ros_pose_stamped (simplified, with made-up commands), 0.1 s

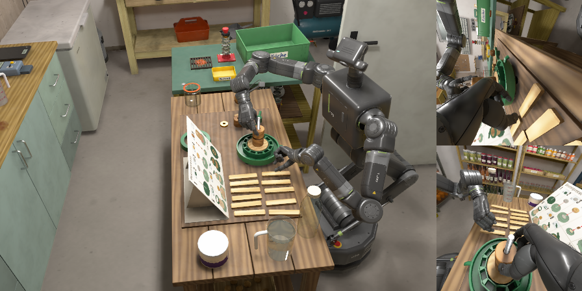R 449 -95 162, -38 22 -90, 51 86 0, 31, tips 16 15 124, 15 76 125, 6 45 63, -10 43 56, -22 42 51. L 426 68 70, 64 -20 -74, 30 95 0, 16, tips 15 -25 125, 15 -69 125, 6 -44 74, -10 -41 66, -22 -39 60. Base. Camera 1033 1177 1286, -22 -72 -66, -95 32 -4
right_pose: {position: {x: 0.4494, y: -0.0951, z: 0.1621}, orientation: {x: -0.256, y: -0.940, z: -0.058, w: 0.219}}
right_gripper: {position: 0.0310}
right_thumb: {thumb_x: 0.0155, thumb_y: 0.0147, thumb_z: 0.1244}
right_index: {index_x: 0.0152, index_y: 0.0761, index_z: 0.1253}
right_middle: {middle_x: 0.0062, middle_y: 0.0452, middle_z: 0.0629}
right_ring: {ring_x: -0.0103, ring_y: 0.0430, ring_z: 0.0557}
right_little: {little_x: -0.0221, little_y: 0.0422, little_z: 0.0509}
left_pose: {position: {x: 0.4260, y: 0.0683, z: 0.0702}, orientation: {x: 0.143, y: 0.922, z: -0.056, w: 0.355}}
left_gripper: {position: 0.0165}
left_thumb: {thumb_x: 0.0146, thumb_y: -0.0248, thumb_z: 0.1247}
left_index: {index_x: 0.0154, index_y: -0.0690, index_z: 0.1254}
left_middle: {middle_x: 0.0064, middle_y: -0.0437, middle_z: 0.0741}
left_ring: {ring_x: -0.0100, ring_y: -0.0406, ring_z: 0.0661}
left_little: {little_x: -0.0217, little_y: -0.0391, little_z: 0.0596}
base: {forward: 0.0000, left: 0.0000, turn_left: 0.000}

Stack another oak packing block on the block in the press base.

right_pose: {position: {x: 0.4500, y: -0.0955, z: 0.1564}, orientation: {x: -0.256, y: -0.940, z: -0.058, w: 0.219}}
right_gripper: {position: 0.0154}
right_thumb: {thumb_x: 0.0160, thumb_y: 0.0306, thumb_z: 0.1222}
right_index: {index_x: 0.0168, index_y: 0.0605, index_z: 0.1224}
right_middle: {middle_x: 0.0063, middle_y: 0.0445, middle_z: 0.0625}
right_ring: {ring_x: -0.0106, ring_y: 0.0424, ring_z: 0.0559}
right_little: {little_x: -0.0214, little_y: 0.0414, little_z: 0.0508}
left_pose: {position: {x: 0.4262, y: 0.0686, z: 0.0701}, orientation: {x: 0.143, y: 0.922, z: -0.055, w: 0.355}}
left_gripper: {position: 0.0160}
left_thumb: {thumb_x: 0.0147, thumb_y: -0.0247, thumb_z: 0.1247}
left_index: {index_x: 0.0146, index_y: -0.0689, index_z: 0.1260}
left_middle: {middle_x: 0.0063, middle_y: -0.0436, middle_z: 0.0742}
left_ring: {ring_x: -0.0100, ring_y: -0.0406, ring_z: 0.0662}
left_little: {little_x: -0.0215, little_y: -0.0391, little_z: 0.0597}
base: {forward: -0.0001, left: 0.0001, turn_left: 0.000}
